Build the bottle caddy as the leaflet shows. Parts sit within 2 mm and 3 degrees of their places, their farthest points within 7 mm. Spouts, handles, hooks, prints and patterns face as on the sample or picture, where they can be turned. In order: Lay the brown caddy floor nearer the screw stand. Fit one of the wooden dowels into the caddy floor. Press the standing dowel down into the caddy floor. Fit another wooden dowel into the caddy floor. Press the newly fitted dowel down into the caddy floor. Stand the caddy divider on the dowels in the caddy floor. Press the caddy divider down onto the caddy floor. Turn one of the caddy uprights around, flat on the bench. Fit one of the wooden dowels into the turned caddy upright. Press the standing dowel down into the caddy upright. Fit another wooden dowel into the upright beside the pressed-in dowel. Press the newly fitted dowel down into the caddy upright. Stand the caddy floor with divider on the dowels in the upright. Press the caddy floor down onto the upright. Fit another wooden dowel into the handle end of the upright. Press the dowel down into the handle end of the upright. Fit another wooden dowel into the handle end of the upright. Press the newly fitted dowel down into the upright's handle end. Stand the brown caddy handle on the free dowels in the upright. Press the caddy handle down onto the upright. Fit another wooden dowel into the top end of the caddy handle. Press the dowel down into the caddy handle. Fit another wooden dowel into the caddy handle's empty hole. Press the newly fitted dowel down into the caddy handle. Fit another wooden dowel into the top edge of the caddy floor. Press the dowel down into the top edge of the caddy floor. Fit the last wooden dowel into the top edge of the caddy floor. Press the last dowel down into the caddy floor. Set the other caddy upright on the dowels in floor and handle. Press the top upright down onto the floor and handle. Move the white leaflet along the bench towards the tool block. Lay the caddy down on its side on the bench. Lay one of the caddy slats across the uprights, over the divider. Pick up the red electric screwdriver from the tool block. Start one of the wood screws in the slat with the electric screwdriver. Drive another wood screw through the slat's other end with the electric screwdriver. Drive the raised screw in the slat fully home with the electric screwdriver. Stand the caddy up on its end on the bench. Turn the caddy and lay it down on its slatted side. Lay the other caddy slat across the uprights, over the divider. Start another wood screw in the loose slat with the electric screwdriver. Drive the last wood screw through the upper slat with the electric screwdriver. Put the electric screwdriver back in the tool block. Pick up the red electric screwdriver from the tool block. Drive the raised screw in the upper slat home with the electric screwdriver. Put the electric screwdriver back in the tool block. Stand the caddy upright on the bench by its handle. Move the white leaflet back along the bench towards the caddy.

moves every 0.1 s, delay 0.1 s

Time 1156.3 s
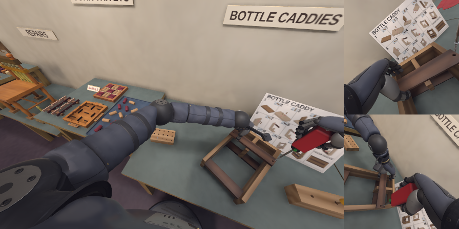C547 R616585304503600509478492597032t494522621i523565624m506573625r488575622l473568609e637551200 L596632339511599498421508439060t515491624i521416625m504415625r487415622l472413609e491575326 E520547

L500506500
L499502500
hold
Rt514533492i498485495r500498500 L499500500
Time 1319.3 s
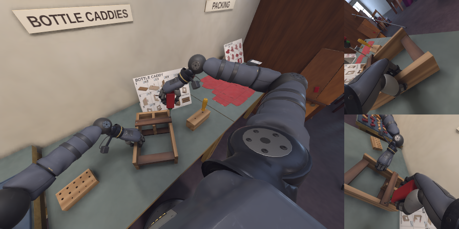C547 R500596368497600507400497495036t512522624i522572625m504573625r488574621l472588610e597553337 L452647334499600506401500486013t515468624i521440626m504440626r488440622l472441609e404584259 E460547

Rt506534488r500495499
R501519504
hold
R501519504
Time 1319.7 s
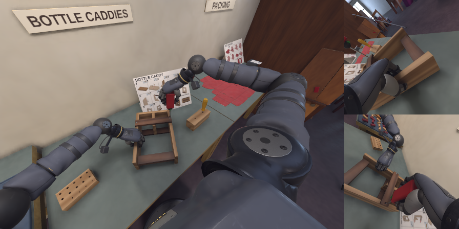C547 R499596368497600507400497495036t511522623i522572625m504573625r488574621l472588610e597554337 L452647333499600506401500486013t515468624i521440626m504440626r488440622l472440609e404584259 E460547

Rr500496499
hold
R502519504
hold
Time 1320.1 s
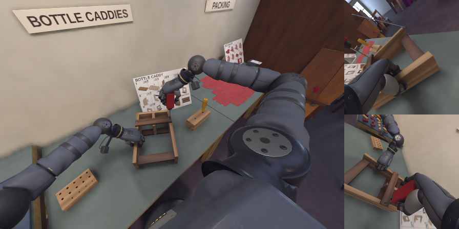C547 R499597368496600507400497494036t509522623i522571625m504574625r487576621l472588610e597554337 L452647333499600506401500486013t515468624i521440626m504440626r488440622l472440609e404584259 E460547

Rr500496500
R501519504
R501519504
hold
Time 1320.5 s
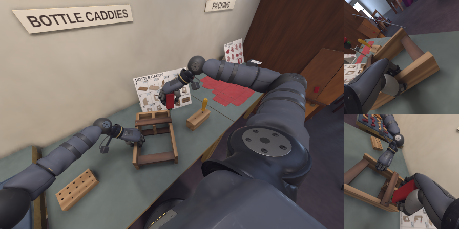C547 R499597368496600507400497494036t509522623i522571625m505574625r487576621l472588610e597554337 L452647333499600506401500486013t515468624i521440626m504440626r488440622l472440609e404584259 E460547

R502519504
hold
R501519504
R501519504 Lt504482494r500504499l502501500
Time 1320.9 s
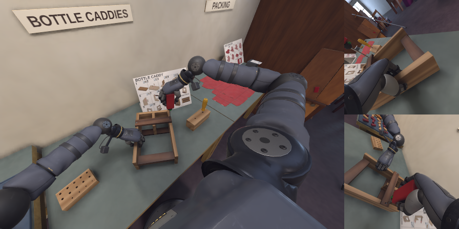C547 R499598368496600507400497494036t508522623i522571625m505574625r487576621l472588610e597554337 L452647333499600506401500486013t515468624i521440626m504440626r488440622l472440609e404584259 E460547

hold
R502519504
hold
R502519504
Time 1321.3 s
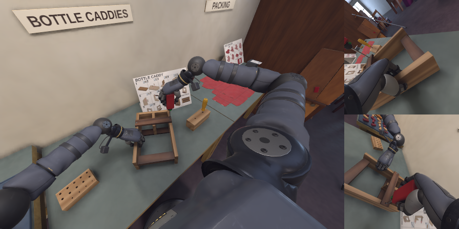C547 R499598368496600507400497494036t508522623i522571625m505574625r487576621l472588610e597554337 L452647334499600506401500486013t515468624i521440626m504440626r487440622l473440610e404584259 E460547

R501519505
R501519505 Lr501505498l500501499
hold
R502519504
